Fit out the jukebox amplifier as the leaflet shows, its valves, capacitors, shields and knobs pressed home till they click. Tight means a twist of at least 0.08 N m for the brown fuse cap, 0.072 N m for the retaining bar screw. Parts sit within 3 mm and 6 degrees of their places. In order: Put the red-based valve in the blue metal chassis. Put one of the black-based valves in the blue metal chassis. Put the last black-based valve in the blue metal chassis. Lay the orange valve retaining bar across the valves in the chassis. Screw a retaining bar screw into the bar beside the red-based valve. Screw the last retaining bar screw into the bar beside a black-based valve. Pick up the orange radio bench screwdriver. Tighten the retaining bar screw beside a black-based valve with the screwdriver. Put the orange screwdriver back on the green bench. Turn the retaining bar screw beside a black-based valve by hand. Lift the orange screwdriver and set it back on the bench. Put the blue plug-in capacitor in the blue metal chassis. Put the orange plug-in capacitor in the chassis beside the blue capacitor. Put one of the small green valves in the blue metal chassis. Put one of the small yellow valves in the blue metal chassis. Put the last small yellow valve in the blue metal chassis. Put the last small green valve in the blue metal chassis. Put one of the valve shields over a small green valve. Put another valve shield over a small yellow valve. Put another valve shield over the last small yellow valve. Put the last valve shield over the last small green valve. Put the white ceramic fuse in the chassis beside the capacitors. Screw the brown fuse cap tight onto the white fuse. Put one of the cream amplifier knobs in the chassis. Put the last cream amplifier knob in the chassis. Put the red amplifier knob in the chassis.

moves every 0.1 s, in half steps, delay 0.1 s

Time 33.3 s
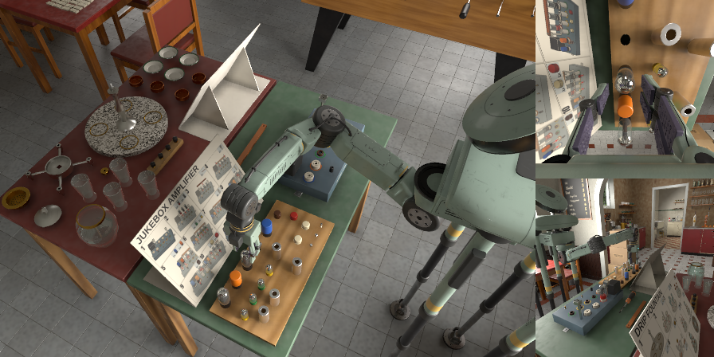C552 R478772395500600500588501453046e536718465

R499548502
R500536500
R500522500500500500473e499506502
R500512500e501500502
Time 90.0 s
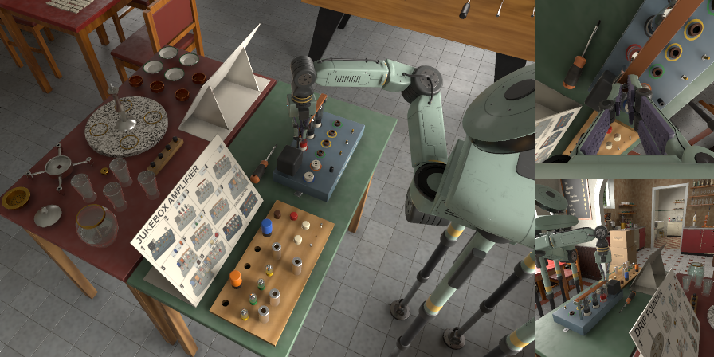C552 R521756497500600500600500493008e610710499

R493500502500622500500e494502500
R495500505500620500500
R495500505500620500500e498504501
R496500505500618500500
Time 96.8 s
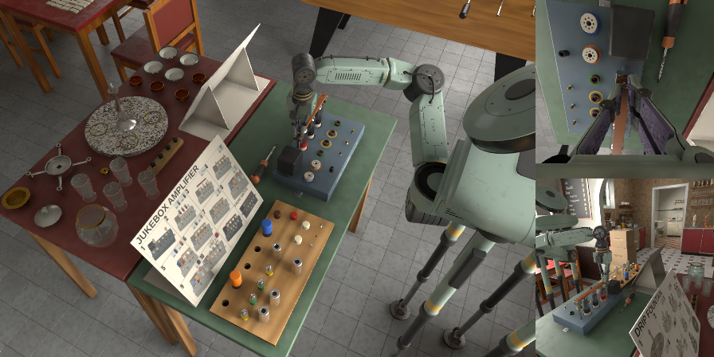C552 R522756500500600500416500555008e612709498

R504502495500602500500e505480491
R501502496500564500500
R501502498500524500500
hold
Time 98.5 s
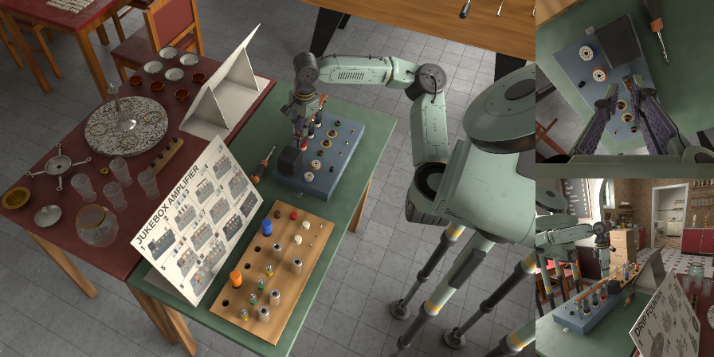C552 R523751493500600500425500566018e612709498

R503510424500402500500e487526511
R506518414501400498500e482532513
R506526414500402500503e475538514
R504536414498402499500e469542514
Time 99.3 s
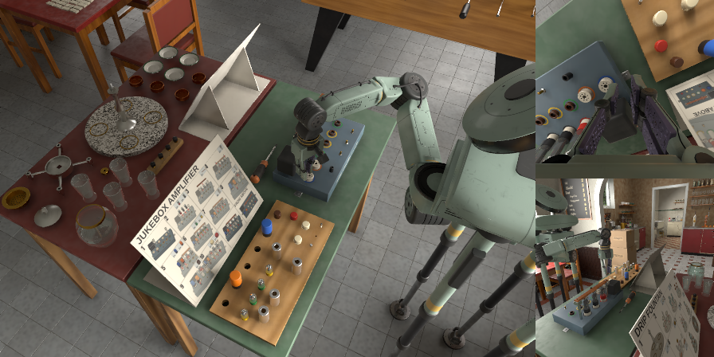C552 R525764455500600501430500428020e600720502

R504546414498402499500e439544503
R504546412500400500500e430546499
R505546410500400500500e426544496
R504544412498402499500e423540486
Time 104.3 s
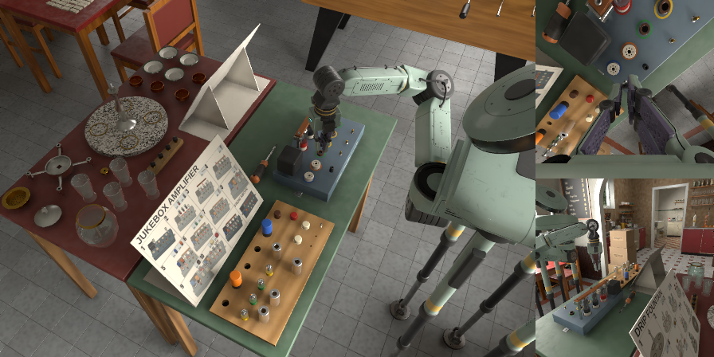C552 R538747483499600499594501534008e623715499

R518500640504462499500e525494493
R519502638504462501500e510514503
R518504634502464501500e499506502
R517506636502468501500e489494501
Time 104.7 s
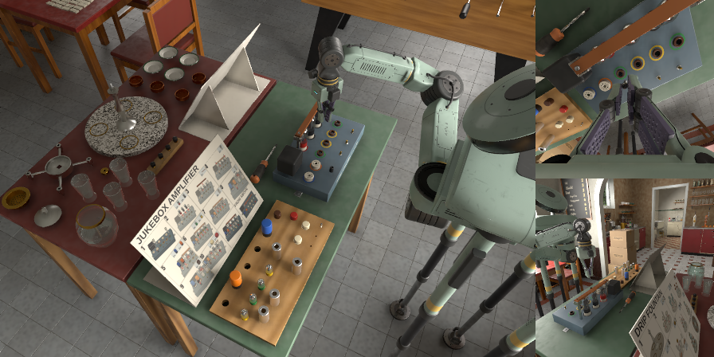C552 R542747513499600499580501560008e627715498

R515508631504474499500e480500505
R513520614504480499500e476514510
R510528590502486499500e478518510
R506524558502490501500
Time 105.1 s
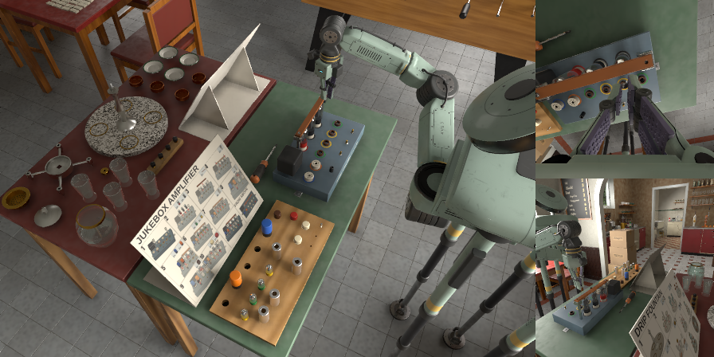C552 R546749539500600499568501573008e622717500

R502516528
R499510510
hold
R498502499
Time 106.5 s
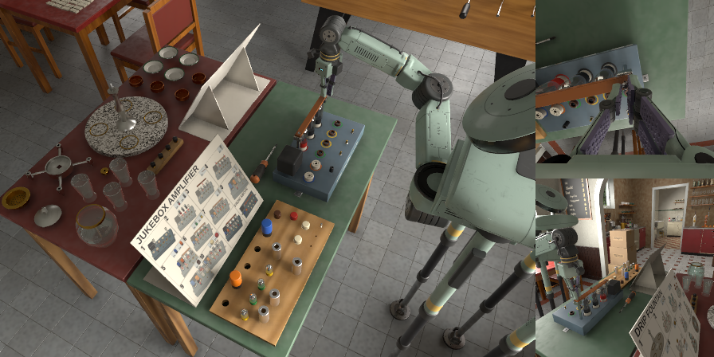C552 R547754544499600500566501575008e622720501

R500510500
R501512498
R500498500
hold
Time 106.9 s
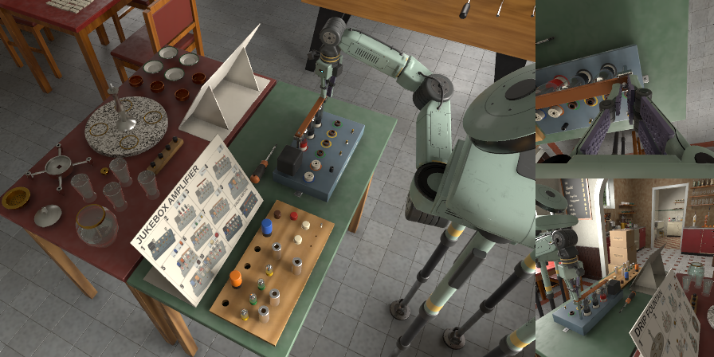C552 R547755544499600500566500575008e622720501

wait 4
R500498500
R500500500
R499500498
R499502498
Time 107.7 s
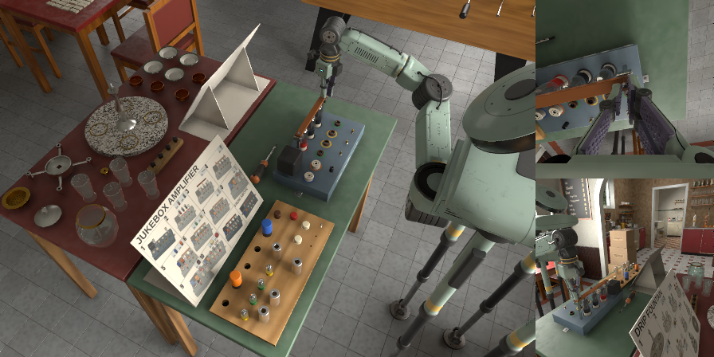C552 R547755544499600500566501575008e622720501

hold
R502500499
R502500501
R501500502
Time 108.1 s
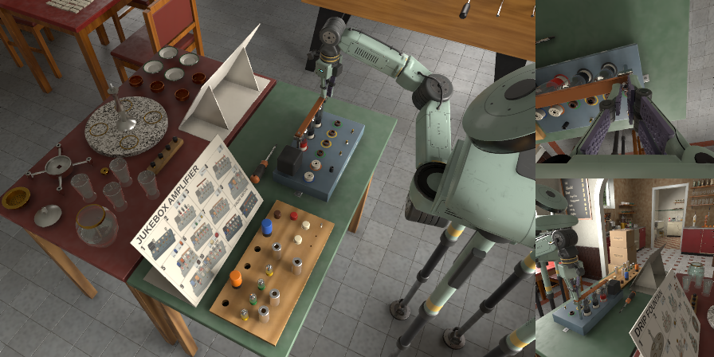C552 R547755544499600500566501575008e622720501

hold
R499500502
R498500501
hold
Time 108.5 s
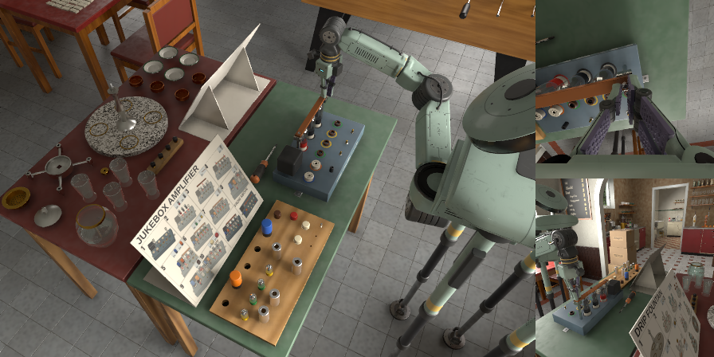C552 R547755545500600500566501575008e622720501

R498500499
R497500497
hold
hold
hold
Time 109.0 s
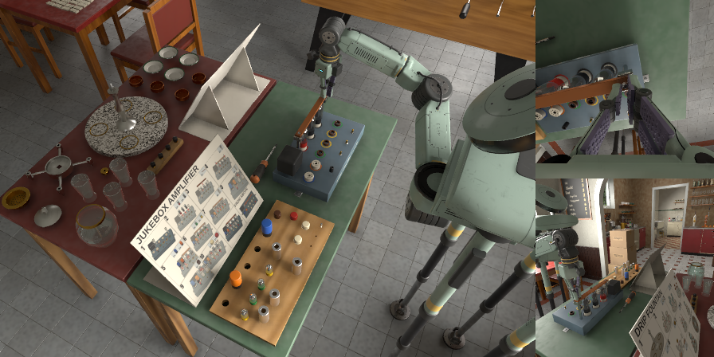C552 R547755544500600500566500575008e622720501

R500502500
R500508500
R502510501
R500500500
R498498499
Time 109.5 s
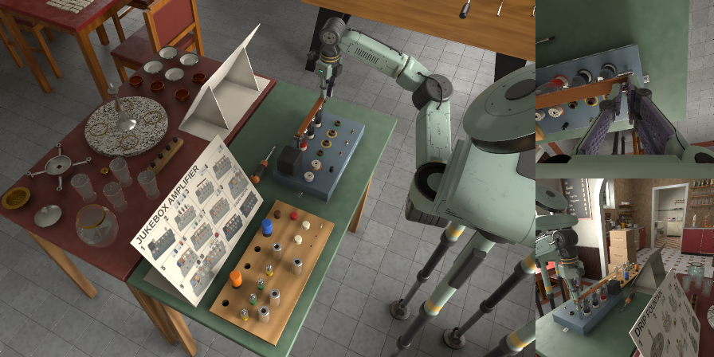C552 R547755544499600500566500575008e622721501

hold
hold
hold
hold
R498484499
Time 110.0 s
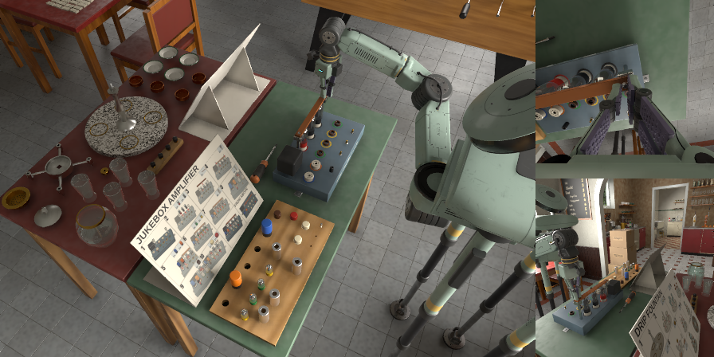C552 R547755544500600500566500575008e622721501

R498474499
R498480499
hold
hold
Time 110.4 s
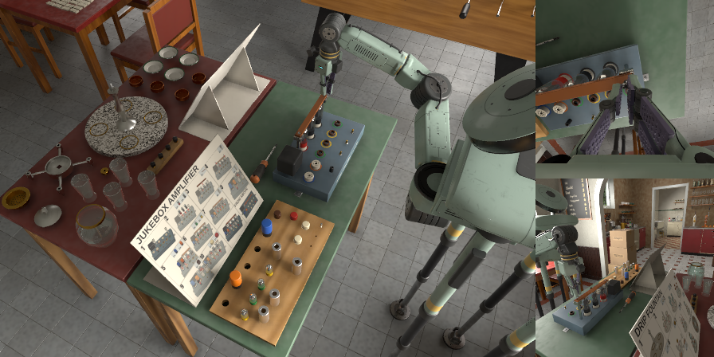C552 R546751544499600500566501575008e620719501

R502500501
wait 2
R502512499
R503522497
R502518499
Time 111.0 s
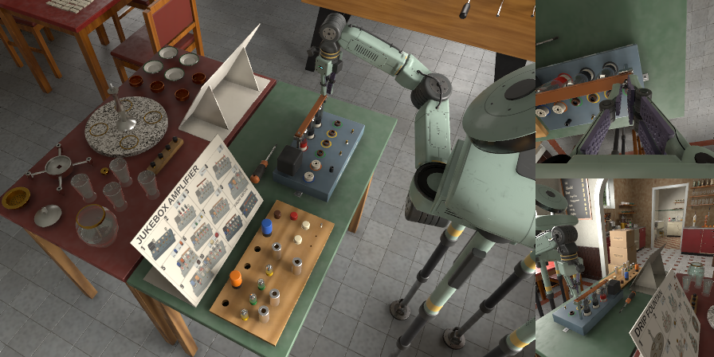C552 R547753544499600500566501575008e622720501

hold
R502512501499500498500
hold
hold
R500516500
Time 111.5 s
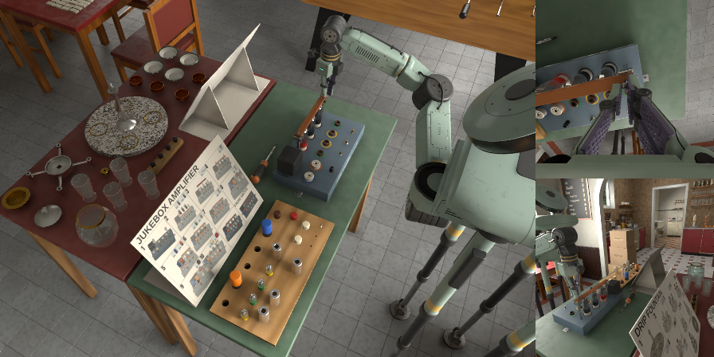C552 R547753544499600501566500575008e622720501

R500518500
R501520498
hold
R502520501
hold
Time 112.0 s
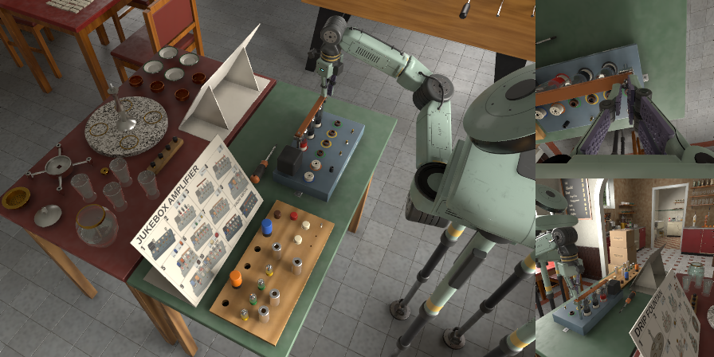C552 R547753543499600501566500575008e622721501

R501518502
R501518504
R499518504
R497518503
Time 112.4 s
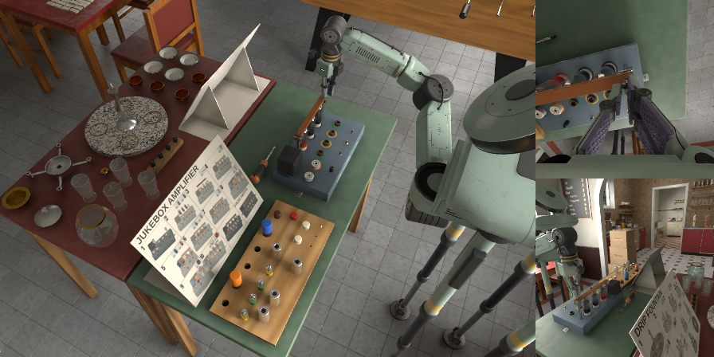C552 R547753544499600501566500575008e622721501

R496518501
hold
R498518499
R499518498
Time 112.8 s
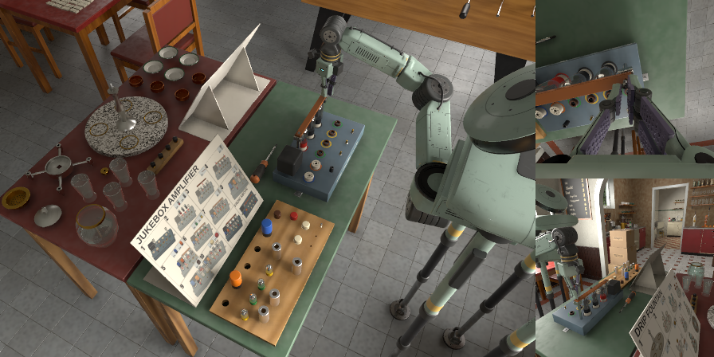C552 R547753544500600501566500575008e622721501

hold
hold
hold
R500520500
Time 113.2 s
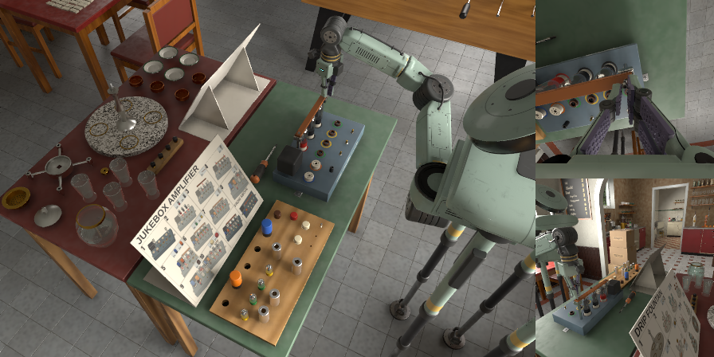C552 R547753543499600501566500575008e622721501

R499524502e502504501
R499528502
R499502502500500500500
hold
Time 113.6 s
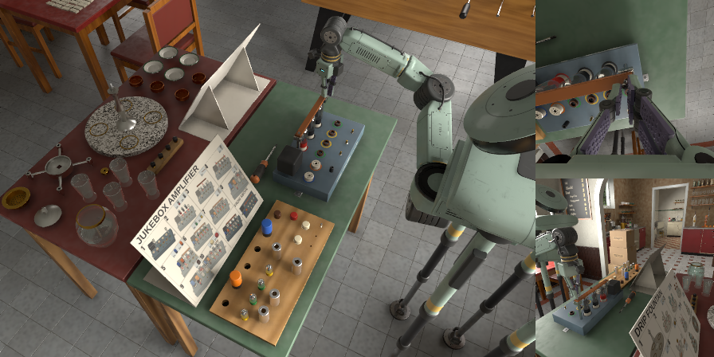C552 R547753543499600501566500575008e623720501

hold
hold
hold
hold
R500490500
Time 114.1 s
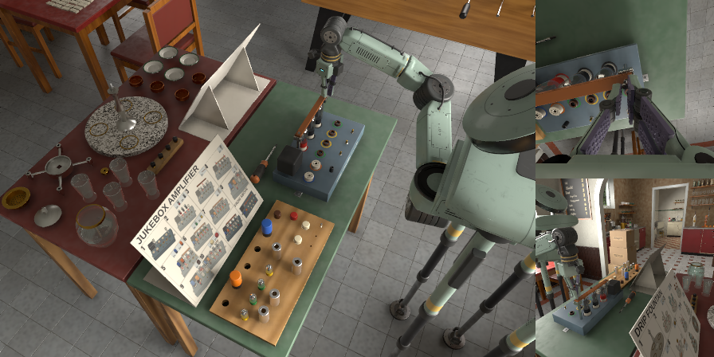C552 R547753544499600501566500575008e623720501

R500482500
R498486499
hold
hold
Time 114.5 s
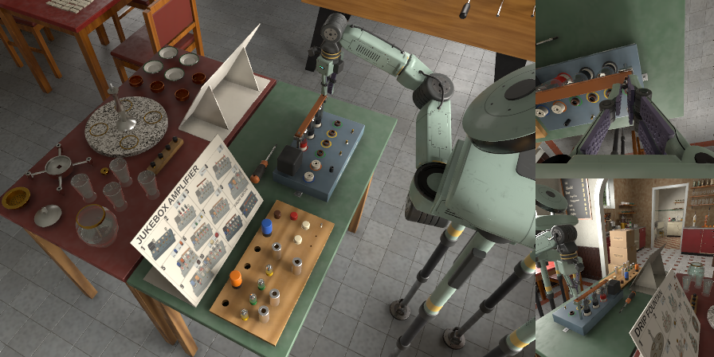C552 R547751544499600501566500575008e622719501

hold
R501508502
R502514507498500499500
R500512506
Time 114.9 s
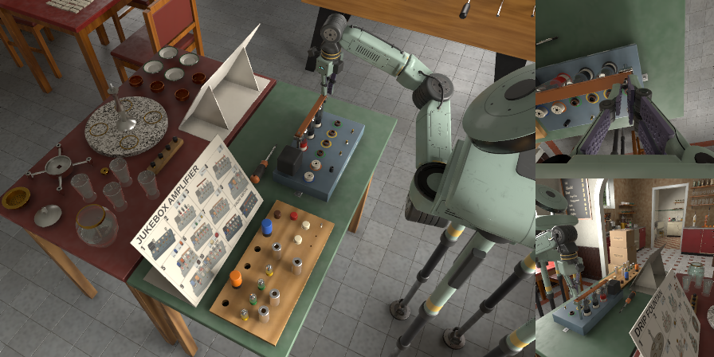C552 R547752544499600501566500575008e622720501

hold
hold
hold
R501504498
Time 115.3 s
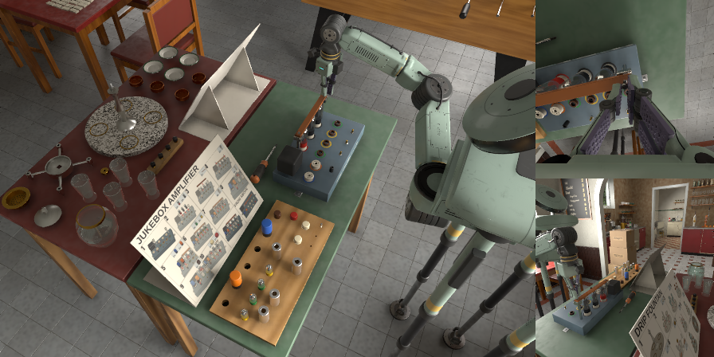C552 R547753545499600500566500575008e622720501

R501506498
R502506499
hold
R502502501
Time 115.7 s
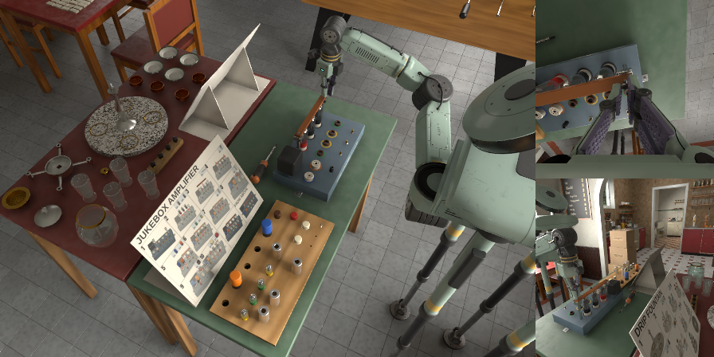C552 R547754544499600500566500575008e622721501

R501500502
R499500504
R497500503
R496500501
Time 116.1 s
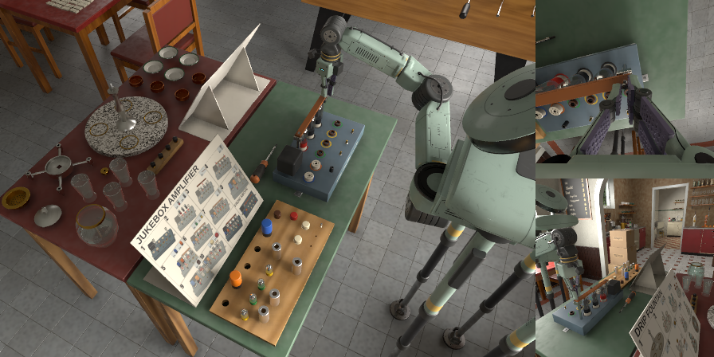C552 R547754544499600500566501575008e622721501

R496500499
R497500497
R499500496
R501500498
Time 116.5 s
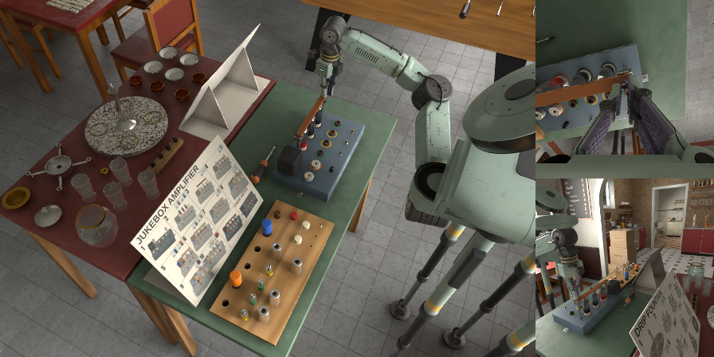C552 R547754544499600500566500575008e622721501

R504500501
R504500501
hold
hold
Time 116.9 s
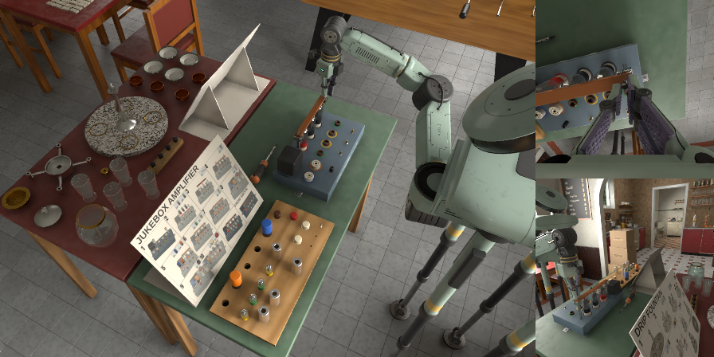C552 R547754544499600500566500575008e622721501

hold
R500506500
R499510502
R498512501
R498510501
R498508499
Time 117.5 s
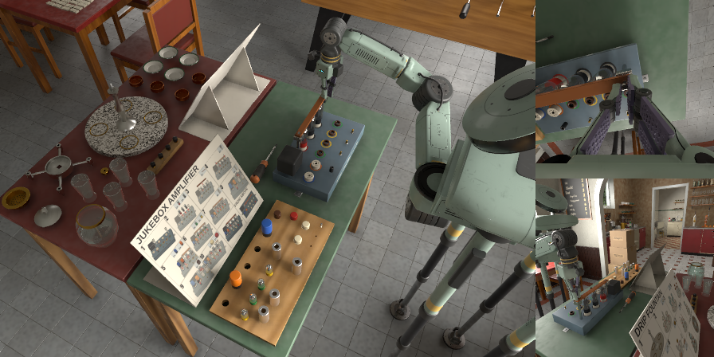C552 R547756544499600500566500575008e622722502

R500500500
R500498500
hold
hold
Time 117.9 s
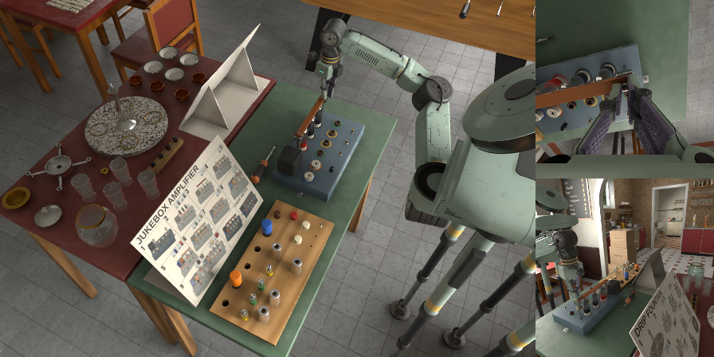C552 R547756544499600500566500575008e622722502

hold
hold
R500498500500508500500
R499498498500548500500
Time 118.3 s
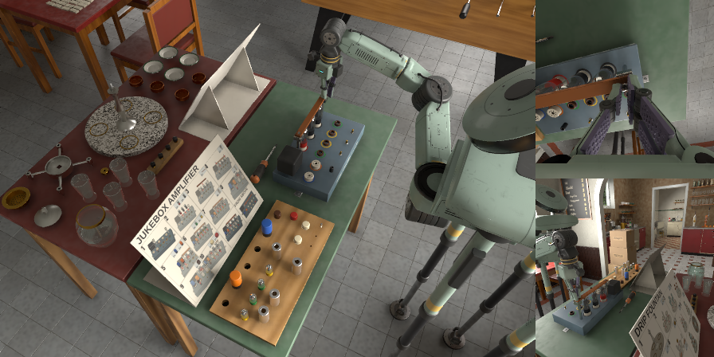C552 R547755544499600500568500574008e622722502

R495500496500592500500e499488498
R493500496500614500500
R492500498500616500500e497484495
R494502500500614500500e495482495
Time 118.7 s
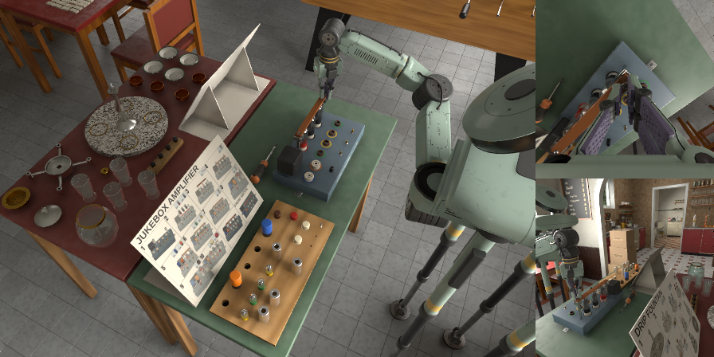C552 R546755544500600501600500505008e622720501

R493500502500614500500
R493500502499618502500e495484496
R493498504499616502500
R494498507499616502500e493480494
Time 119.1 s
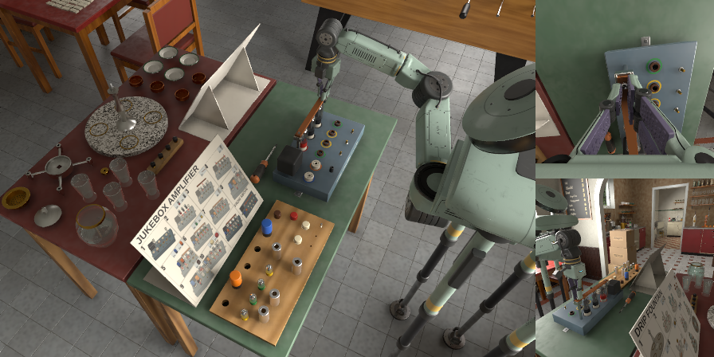C552 R544755544500600501568501427008e620716500

R496500507500618500500e493480494
R498500508500618500500e495480495
R500500508499616502500e497482495
R502500507499614502500e498482493
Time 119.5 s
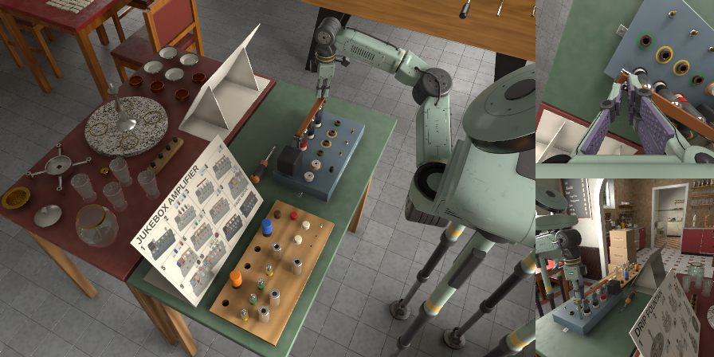C552 R544755546500600500486500401008e619712499

R504500507500614500500
R504500507500616500500e500482492
R507500506500618500500e501492496
R507500504499614502500e506502500
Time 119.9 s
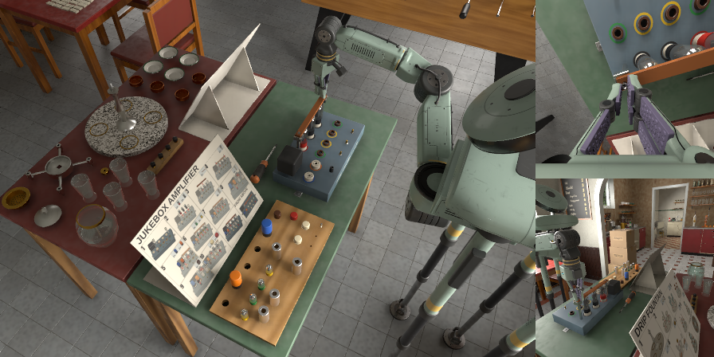C552 R545755547500600500415500447008e619709498

R508500502499616502500
R508500500500618500500e508504500
R509500498500616500500
R507502498500616500500
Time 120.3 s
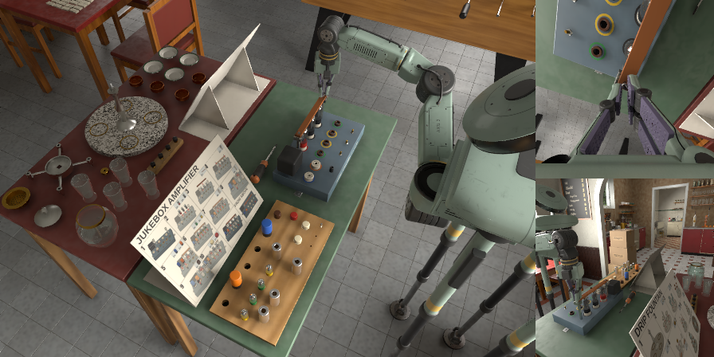C552 R546755548500600501405500531008e621709497

R505500495500618500500e508500500
R506500493499616502500
R506500493499618502500e511502499
R504500493500614500500e504500499
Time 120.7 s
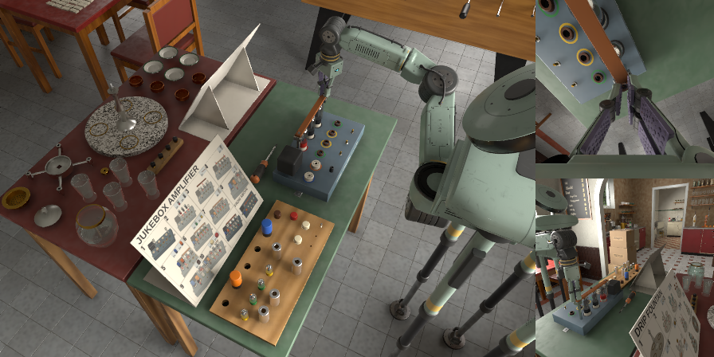C552 R548755546500600501464499593008e623709497

R500500494500608500500e503494497
R499500496500568500500
hold
R500500500500504500500
